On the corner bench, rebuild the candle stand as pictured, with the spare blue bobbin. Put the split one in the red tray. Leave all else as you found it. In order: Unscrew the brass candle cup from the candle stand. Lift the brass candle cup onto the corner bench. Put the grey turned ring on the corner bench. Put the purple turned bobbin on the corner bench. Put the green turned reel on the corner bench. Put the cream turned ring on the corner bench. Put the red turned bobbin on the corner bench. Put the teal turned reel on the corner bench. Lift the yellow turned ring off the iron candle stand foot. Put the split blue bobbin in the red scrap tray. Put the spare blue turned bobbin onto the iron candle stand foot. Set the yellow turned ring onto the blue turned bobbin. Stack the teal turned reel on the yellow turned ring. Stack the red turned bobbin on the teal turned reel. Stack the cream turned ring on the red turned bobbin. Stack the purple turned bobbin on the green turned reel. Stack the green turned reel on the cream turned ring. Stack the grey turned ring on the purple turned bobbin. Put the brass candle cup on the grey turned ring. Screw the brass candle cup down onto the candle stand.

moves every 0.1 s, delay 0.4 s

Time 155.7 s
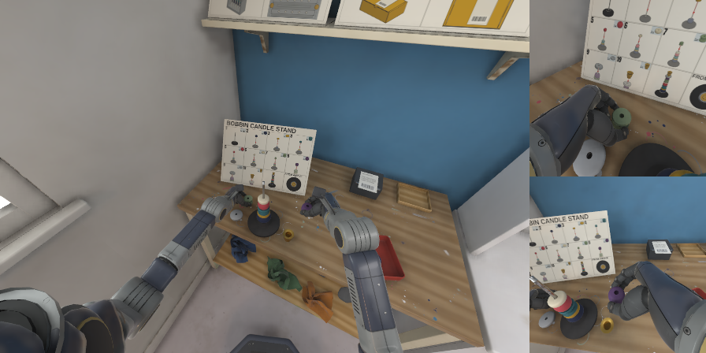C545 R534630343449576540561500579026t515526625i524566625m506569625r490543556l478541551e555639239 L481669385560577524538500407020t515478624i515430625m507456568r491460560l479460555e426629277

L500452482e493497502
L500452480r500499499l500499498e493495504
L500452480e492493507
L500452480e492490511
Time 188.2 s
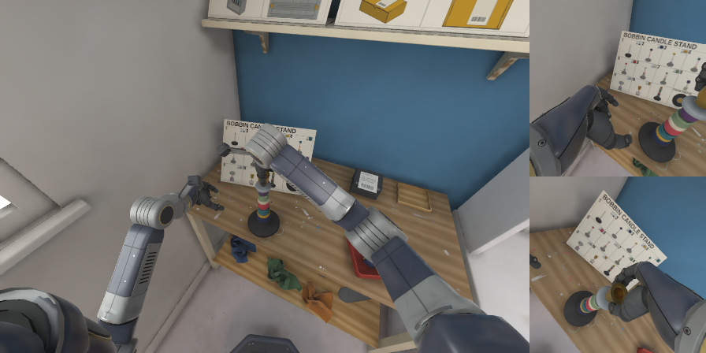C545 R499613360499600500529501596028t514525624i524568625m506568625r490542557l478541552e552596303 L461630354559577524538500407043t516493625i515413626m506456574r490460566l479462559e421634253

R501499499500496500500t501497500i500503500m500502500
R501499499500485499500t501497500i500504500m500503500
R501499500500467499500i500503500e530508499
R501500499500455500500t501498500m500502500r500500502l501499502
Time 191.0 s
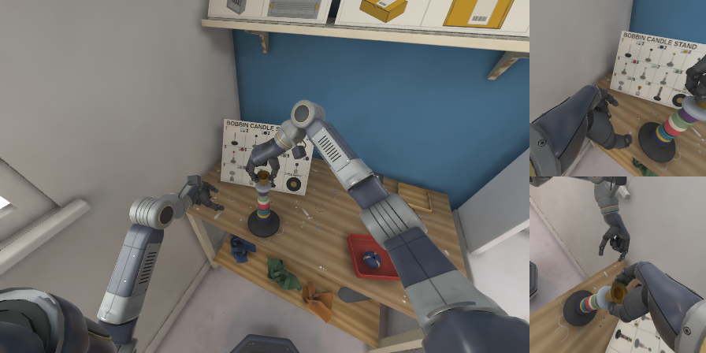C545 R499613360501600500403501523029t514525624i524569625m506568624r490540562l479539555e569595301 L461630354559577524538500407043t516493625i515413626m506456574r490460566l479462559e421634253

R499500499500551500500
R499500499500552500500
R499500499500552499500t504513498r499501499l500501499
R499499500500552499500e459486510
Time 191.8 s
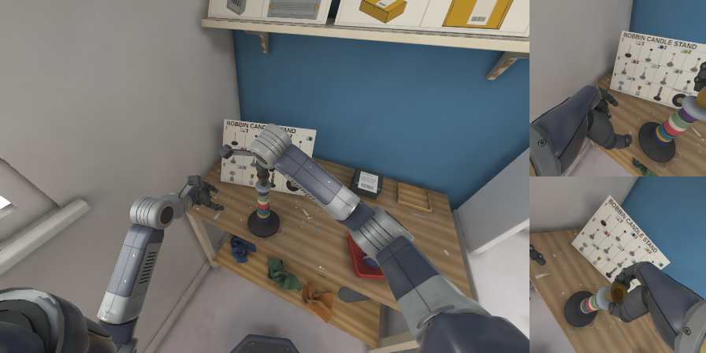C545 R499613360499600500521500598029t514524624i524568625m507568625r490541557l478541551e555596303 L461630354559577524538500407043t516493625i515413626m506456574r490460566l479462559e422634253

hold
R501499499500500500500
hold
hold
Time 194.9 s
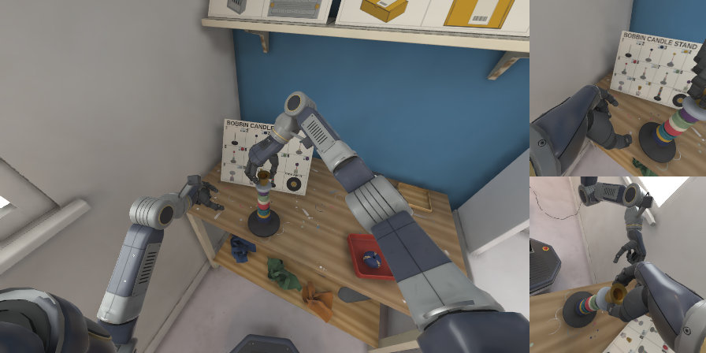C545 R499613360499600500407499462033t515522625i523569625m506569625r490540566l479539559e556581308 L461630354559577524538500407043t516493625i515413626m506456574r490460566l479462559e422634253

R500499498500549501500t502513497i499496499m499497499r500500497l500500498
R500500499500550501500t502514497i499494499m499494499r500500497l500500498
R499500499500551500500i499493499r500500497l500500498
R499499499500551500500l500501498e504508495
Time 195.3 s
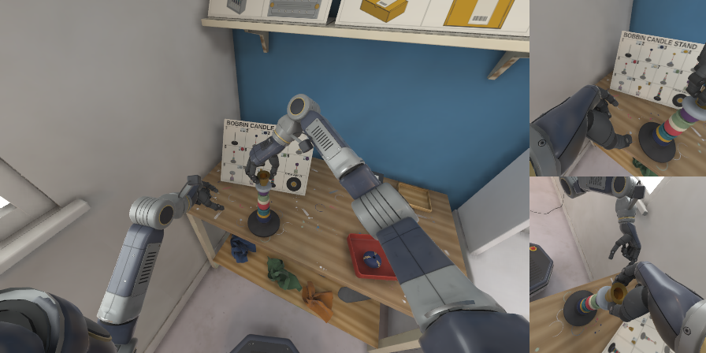C545 R499613360501600500400501496029t515524624i524569625m507568624r490540562l479539556e566590304 L461630354559577524538500407043t516493625i515413626m506456574r490460566l479462559e422634252

R499500499500551500500t503514497r500501498l500501498
R500500499500552499500
R499500499500552499500
R499500499500551499500r499501499l500501499
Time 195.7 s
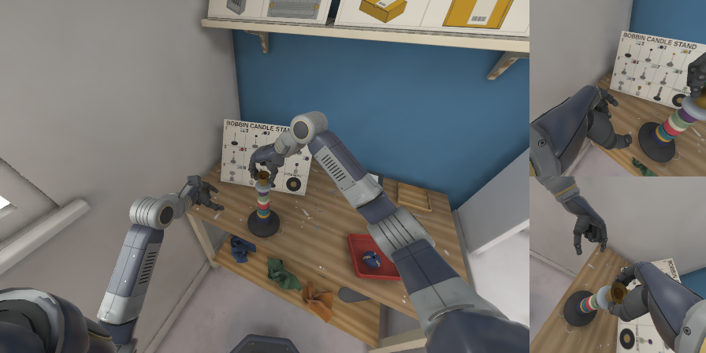C545 R499613360500600500425500566028t514525624i523568625m506568625r490540559l479539553e571598299 L461630354559577524538500407043t516493625i515413626m506456574r490460566l479462559e422634253

R500500500500551499500e463488510
R500499500500552499500
R500499500500552499500i499495499r500501499
R500499499500538499500t502507498i500498499m500498499
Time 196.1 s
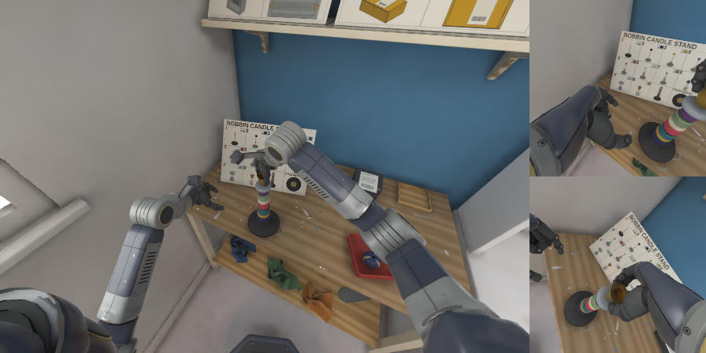C545 R499613360499600500492500600028t514524624i523568625m506568625r490541557l479540552e562597302 L461630354559577524538500407043t516493625i515413626m506456574r490460566l479462559e422634253

R500499499500517499500t501500500i500501500m500501500r500499500
R500499499500502499500t500498500i500501500m500501500r500499501
R501499499500496499500t501497500i500503500m500502500
R501500499499483499500t501496500i500504500m500503500e516502501
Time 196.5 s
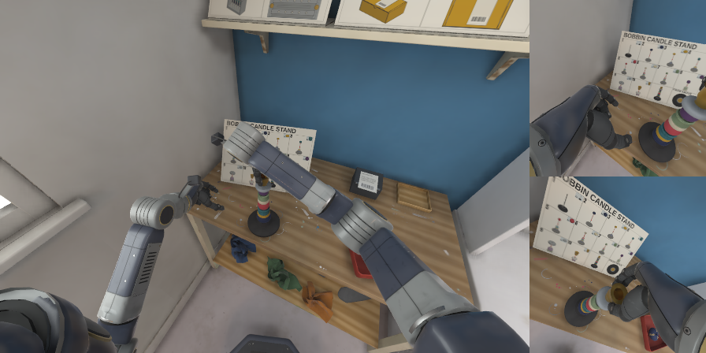C545 R499613360499600500562501578029t514524624i523568625m506568625r490542556l478541551e545592305 L461630354559577524538500407043t516493625i515413626m506456574r490460566l479462559e422634253

R501500499499465500500i500503500m500503500
R502500499500454500500l500500501
R502499499500451500500t501500500m500501500r500499504
R502499499500451500500m501501500l501498505e538508492
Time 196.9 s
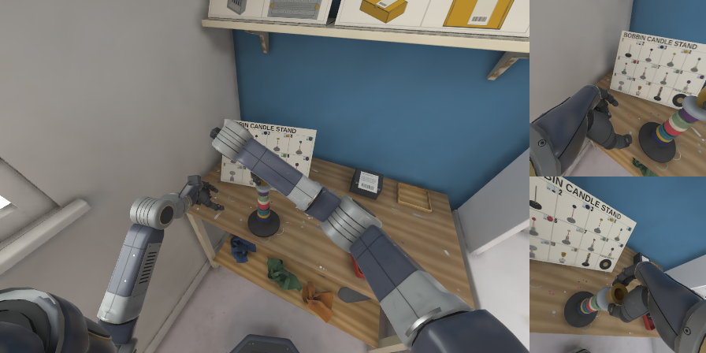C545 R499613360500600501563500577034t514521624i523571625m506570625r490541557l478541551e547592304 L461630354559577524538500407043t516493625i515413626m506456574r490460566l479462559e422634253

R501499499500450500500l500499503
R501499499500450500500r500501504
R500499499500451501500r500500504l501499503
R501500499500451501500r500500504
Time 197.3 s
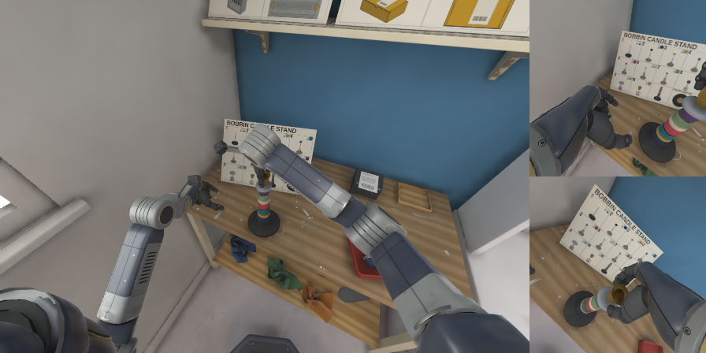C545 R499613360500600500500500600039t514519624i523573625m506573625r490540559l478541552e564597301 L461630354559577524538500407043t516493625i515413626m506456574r490460566l479462559e422634253

R501499499500450501500l501499503
R501499500500450501500
R501499499500451500500t500501500m500499500l500500502
R500499499500451500500t500503500i500499500
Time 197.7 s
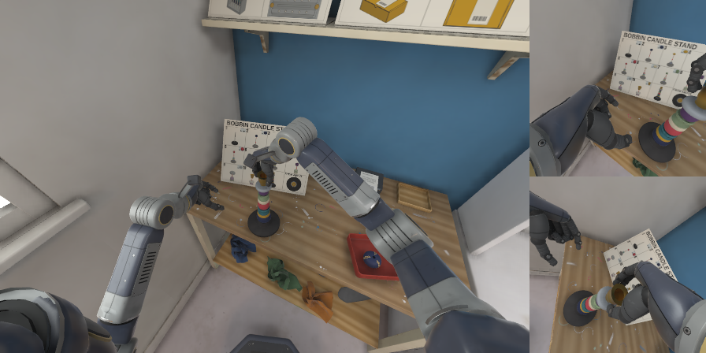C545 R499613360501600500432501573039t515519624i523573625m507573625r490540564l479539557e571597300 L461630354559577524538500407043t516493625i515413626m506456574r490460566l479462559e422634253

R500499499500452500500t501508499i500497500m500496499r500500498l500501499
R500499498500463501500t500504500i501496500m500495500r500500501l500501500
R500498498500480501500t500499500i501496500r500500501
R500499498500493500500t499502500i500501500m500501500r500500501
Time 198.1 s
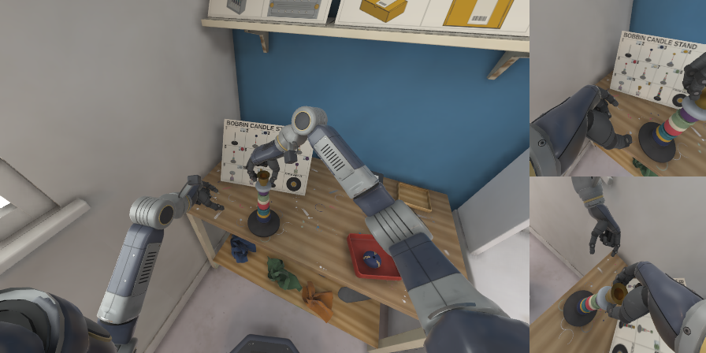C545 R499613360501600500400501507038t515520624i523573625m507573625r490540566l479539559e564589305 L461630354559577524538500407043t516493625i515413626m506456574r490460566l479462559e422634253

R501500499501498499500t500508498i499499499m500500499r500500498l500500499
R501500499501509499500t500512498i499497499m500498499r500500497l501500497e510505498
R500500499500528500500t500512498m500497499r500500497
R501500498500541501500i500496499m500497499r500500497l501500497
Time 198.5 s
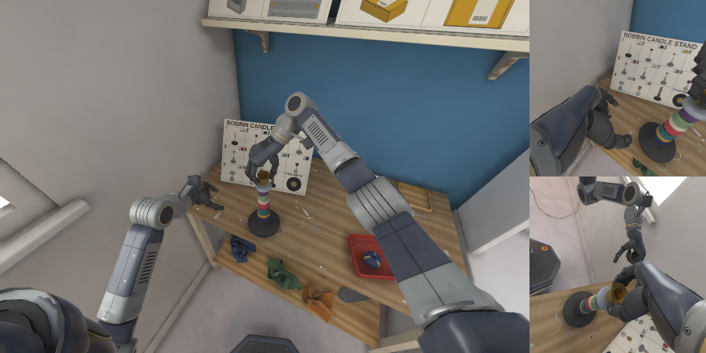C545 R499612360499600500407499463032t516521624i524569625m506568625r490540566l479539559e556581308 L461630354559577524538500407043t516493625i515413626m506456574r490460566l479462559e422634253

R501499498500548501500t502513497m499497499r500500497
R500499499500550500500t503512497m499496499r500500497l500500498e525523485
R499500499500551500500t503513497i499494499m500494498r500500497l500500498
R499499499500551500500i499493499l500500498
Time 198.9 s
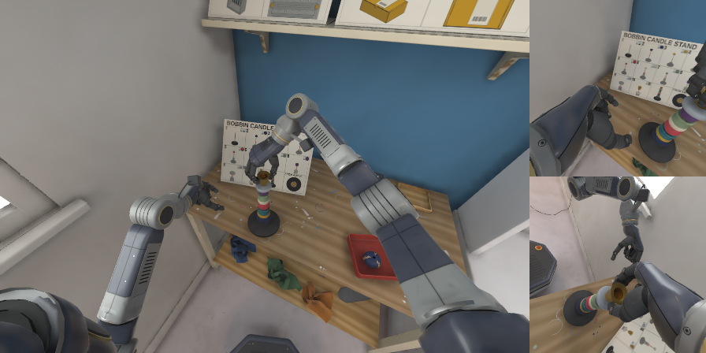C545 R499613360500600500401500489029t514524624i523569625m507568624r490540563l479540557e565589305 L461630354559577524538500407043t516493625i515413626m506456574r490460566l479462559e422634252

R499499499500551500500m500495499r500501497l500501498
R499500499500551500500
R499499499501552500500
R499499500501552499500t504514497i499494499r499501499l500501499e472491510
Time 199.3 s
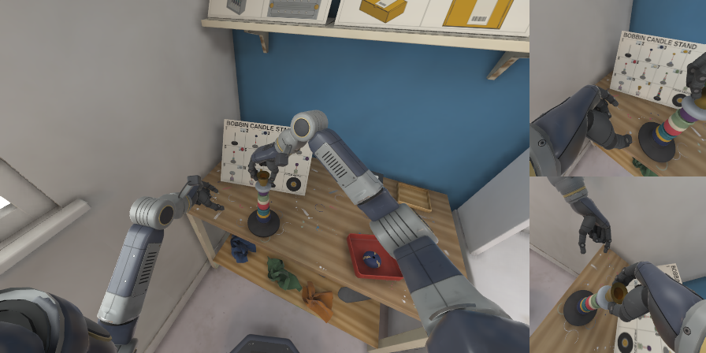C545 R499613360500600500420500560028t514525624i524569625m506568624r490540559l479540554e572597300 L461630354559577524538500407043t516493625i515413626m506456574r490460566l479462559e422634253

R499500500500552499500
R500500500500552499500
R500499500500551499500r500502499
R500499500500545499500e459484505
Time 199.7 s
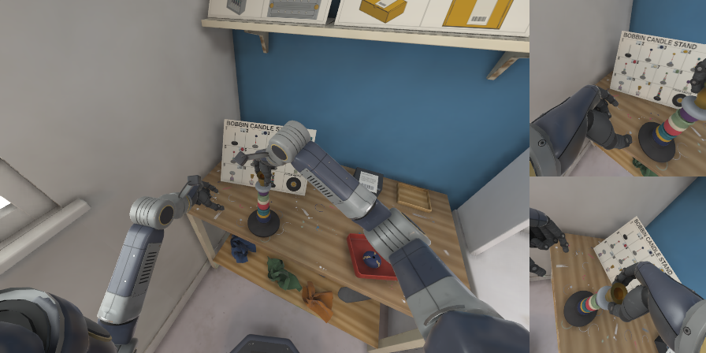C545 R499613360499600500485500599028t514525624i524568625m506568625r490541557l479541552e564596302 L461630354559577524538500407043t516493625i515413626m506456574r490460566l479462559e422634253

R500499499500526499500
hold
hold
R501499499500500500500
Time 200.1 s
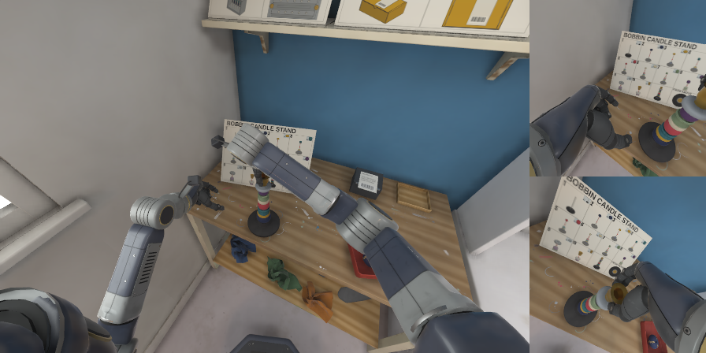C545 R500613360499600500557500582029t514524624i523568625m506568625r490543556l478541551e547591305 L461630354559577524538500407043t516493625i515413626m506456574r490460566l479462559e422634253

hold
hold
hold
hold
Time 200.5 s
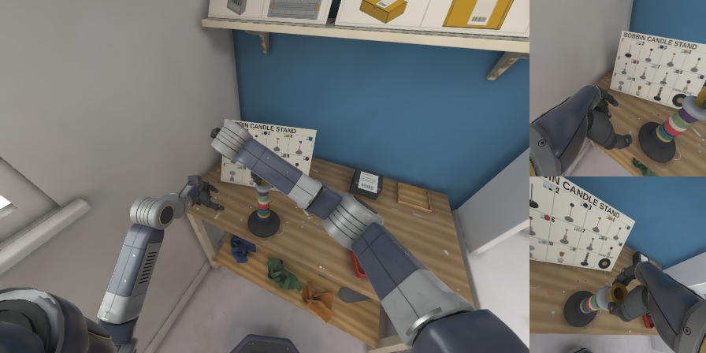C545 R499613360500600501568500573028t514525624i523569625m506568625r490543556l478541551e545591305 L461630354559577524538500407043t516493625i515413626m506456574r490460566l479462559e422634253

Rt502507499i500497499m500497499
R500499500t499500500i500499500m500499500
R500499500499497500500t500499500i500501500m500502500
R500499500499492500500t500498500i500503500m500503500
R501500500500476499500t501497500i500504500m500504500
R501500499500459499500
R502500498499452500500m500501500e542511494
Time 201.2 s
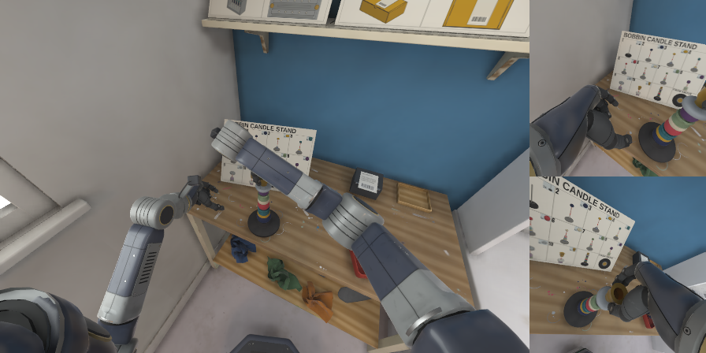C545 R499613360499600501567500574031t514523624i523570625m506569625r490543556l478541551e546591305 L461630354559577524538500407043t516493625i515413626m506456574r490460566l479462559e422634253

R502499498500451500500r500500503l500499503
R501499499500451500500m500501500r500498506
R501499499500450501500r500499503l501497504
R501500499500450501500r500498505l501499504e524502494
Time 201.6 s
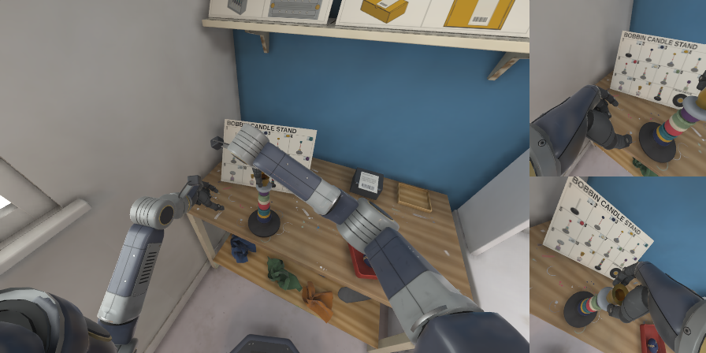C545 R499613360500600500521500598037t514521624i523573625m506573625r490543556l478541551e559595303 L461630354559577524538500407043t516493625i515413626m506456574r490460566l479462559e422634253

R501500499500451500500r500499505l501499504
R501499500500451500500r500498503l500501503
R501499500499450501500r500500502l500500502
R500499499499450501500
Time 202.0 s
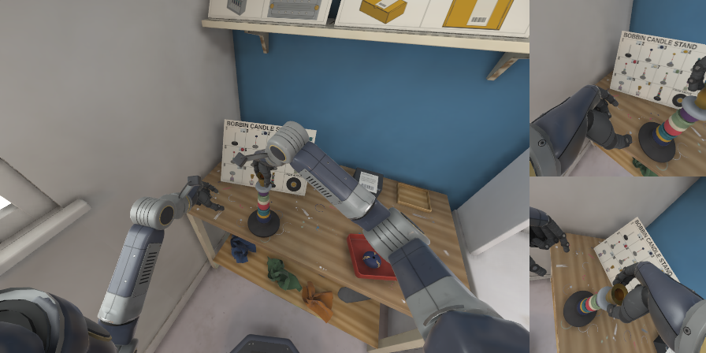C545 R499613360500600500448500585038t514520624i523573625m506574625r490541561l479539556e571597300 L461630354559577524538500407043t516493625i515413626m506456574r490460566l479462559e422634253

R500499499500451501500r500500501
R500499499500452501500t501505500i500498500m500498500
R500499498500454500500t501503500i500497500m500497500
R500498498501469500500t500505500i500495500m500495500
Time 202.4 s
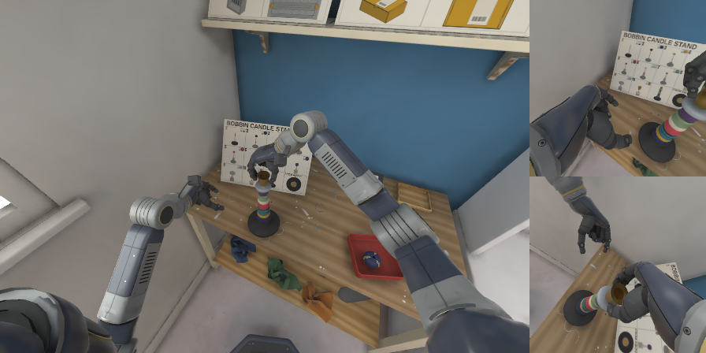C545 R499613360501600500404501527038t514520624i523573625m506574625r490540565l479539559e570593302 L461630354559577524538500407043t516493625i515413626m506456574r490460566l479462559e422634253

R500498498501487500500t500499500i500496500m500495500
R501499498500496500500t500504499i500499500m500500499
R501500498500500500500t500509498i500498499m500499499r500501498l500500498
R501500499500516500500t500511498m500499499r500500497l501500497
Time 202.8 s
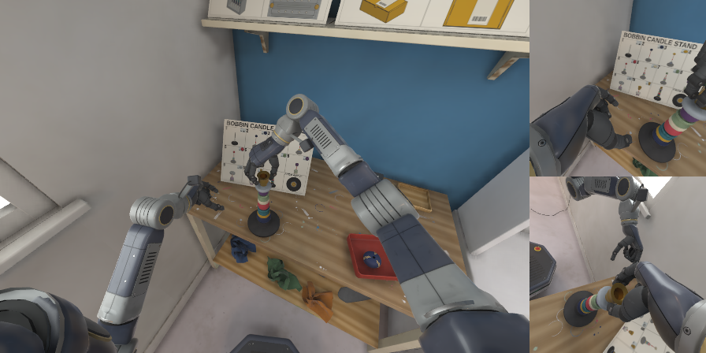C545 R499613360500600500406500466033t515522625i523570625m506571625r490540566l479539559e558581308 L461630354559577524538500407043t516493625i515413626m506456574r490460566l479462559e422634252

R501500499500535500500t501511498i500497499r500500497e533525490
R501499499500545500500t502511498m500498500r500500497l501501497
R500499498501549500500t502511498i499496499m500497499r500500497
R499499498500551500500t502512497i499494499m500496499r500500497l500500498
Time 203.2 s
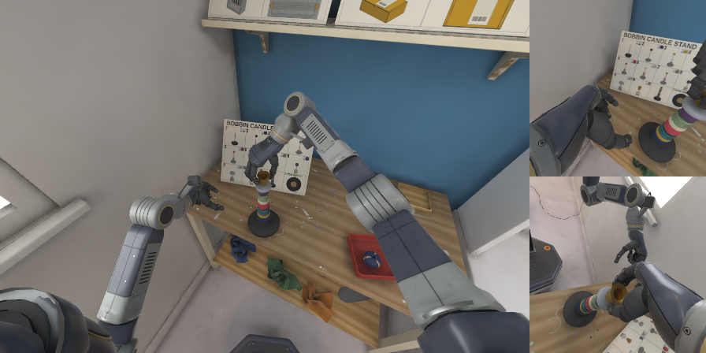C545 R499613360500600500404500471030t514524624i524569625m506569624r490540564l479539558e559583307 L461630353559577524538500407043t516493625i515413626m506456574r490460566l479462559e422634252

R499499499500551501500r500500497l500500498
R499499499500551501500t503514497i499493499m500494499l500500498
R499499499500551500500r500501497l500501498
R499500499500551500500e485497506
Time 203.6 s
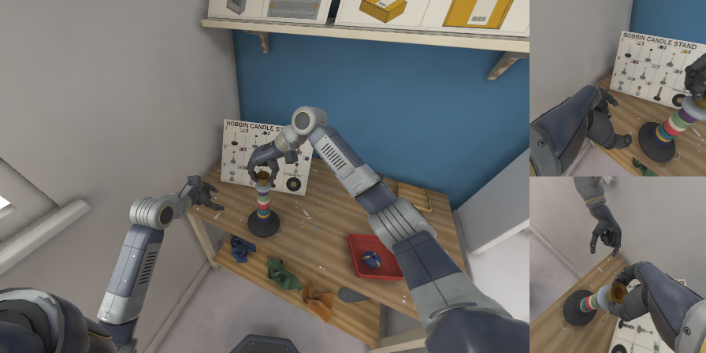C545 R499613360501600500409501542029t514525624i524569625m506569624r490540560l479540555e572594301 L461630354559577524538500407043t516493625i515413626m506456574r490460566l479462559e422634253

R499500499500551499500
R499499499500551499500r499501499l500501499
R499499500500552499500
R500499500500552499500e456486509
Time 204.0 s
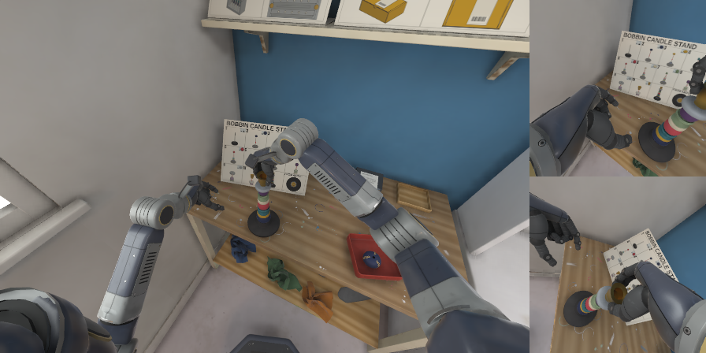C545 R499613360499600500464500593028t514524624i524568625m506568625r490541557l478541552e570596300 L461630354559577524538500407043t516493625i515413626m506456574r490460566l479462559e422634253

R500499499500552499500t505514497m500496498r500501499
R500499499500538499500t502507499i500497499m500498499r500501500
R500499499500517499500t500499500i500501500m500500501r500499500
R500499500499502500500t500498500i500502500m500501500r500499500
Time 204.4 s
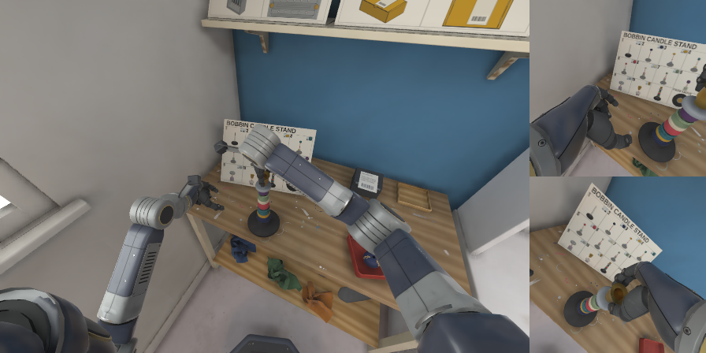C545 R499613360499600500540500592028t513524624i524568625m506568625r490542556l478541551e555593305 L461630354559577524538500407043t516493625i515413626m506456574r490460566l479462559e422634253

R501499499499496500500t501497500i500503500m500502500
R501499499500483499500t501497500i500504500m500504499e516501501
R501500499500465499500m500503500
R502500498499454500500m500502500r500499502l500499501
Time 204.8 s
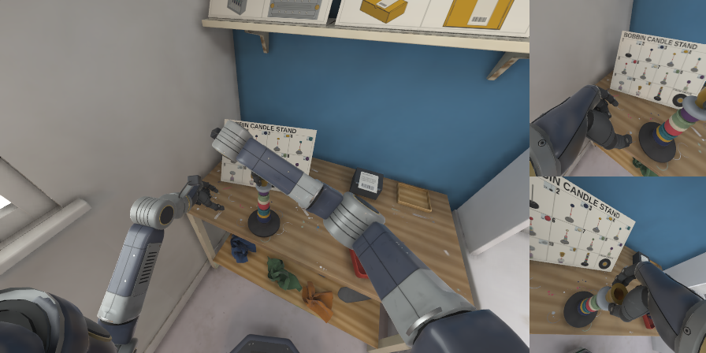C545 R499613360499600501567500574032t512522624i524569625m506569625r490541556l478542551e546590305 L461630354559577524538500407043t516493625i515413626m506456574r490460566l479462559e422634253

R502499498499451500500t501499500m500501500r500499504l501497503
R501499499500451500500t501500500r500499507l501498505e538508491
R500500499500450501500t501500500l500499503
R501500499500450501500r500500504l500500502
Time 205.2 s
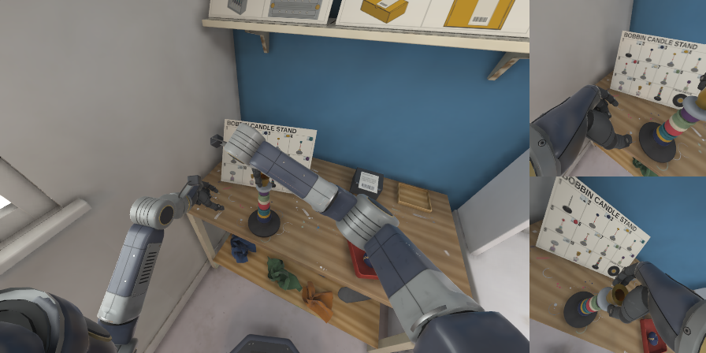C545 R499613360500600500528500596038t513520624i524573625m506573625r490541557l478541551e558593304 L461630354559577524538500407043t516493625i515413626m506456574r490460566l479462559e422634253

R501499499500451501500l500500502
R501499499500451500500r500500502
R501499499500450500500l501500502
R501499499500450501500l501500502
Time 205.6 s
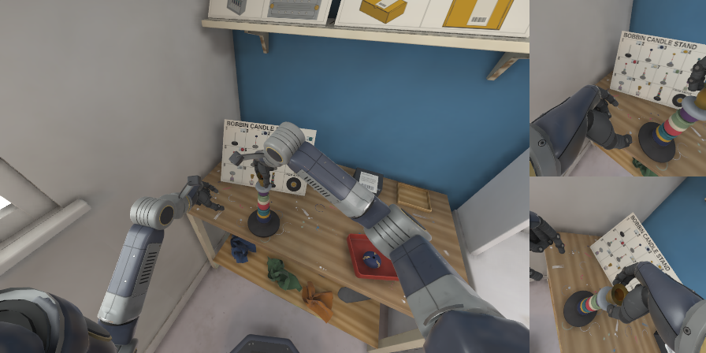C545 R499614360500600500455500589038t514520624i524573625m506573625r490540564l478539556e571596300 L461631354559577524538500407043t516493625i515413626m506456574r490460566l479462559e422634253

R500499499500451501500t501501500r500500501
R500499499500451500500t501503500i500499500
R500499499500452500500t501508499i500497500m500497500r500501499l500500499
R500499498500463501500t500505500i500495500m500496500r500501500l500500501
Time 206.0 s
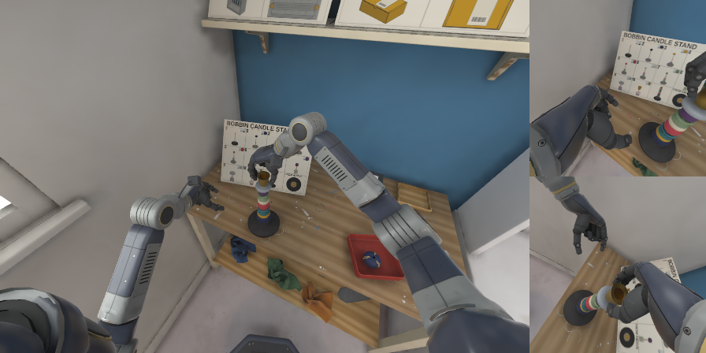C545 R499613360501600500406501534038t514520624i524573625m506573625r490540565l479539558e571593302 L461631354559577524538500407043t516493625i515413626m506456574r490460566l479462559e422634253

R500499498500480501500t500499500i500495500l500500501
R500499498500493500500t499500500i500501500m500501500r500500501
R500499499501498499500t499506499i500499500m500499500r500500499l500500499
R501500499501509499500t500513498i499496499m500497499r500500497l501500497e511504499
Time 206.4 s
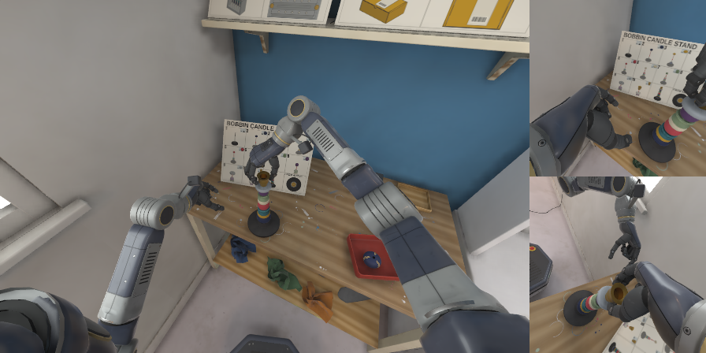C545 R499613360500600500405500468032t516523624i524570625m506571625r490541565l479539559e559582307 L461631354559577524538500407043t516493625i515413626m506456574r490460566l479462559e422634252

R501500499500528500500t500515497i499494499m500495499
R501500499500541500500t501509498i500497499m500498499r500500497l501501497
R500499499500547501500t502510498r500500497
R500500499500550501500t502511498i499495499m500497499r500500497l500500498
